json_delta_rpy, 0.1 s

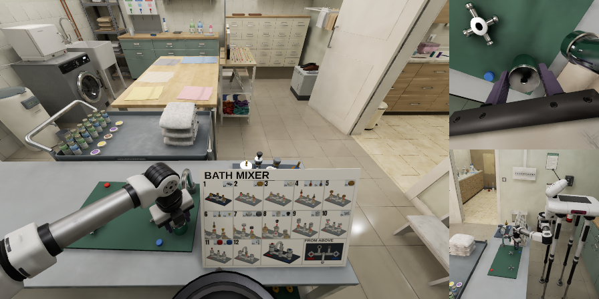R 520 148 910, 0 0 -100, 59 -81 0, 51. Base. Camera 254 0 1462, 75 0 -66, 0 -100 0

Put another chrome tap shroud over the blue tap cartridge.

{"arm": {"grip": 0.37}}
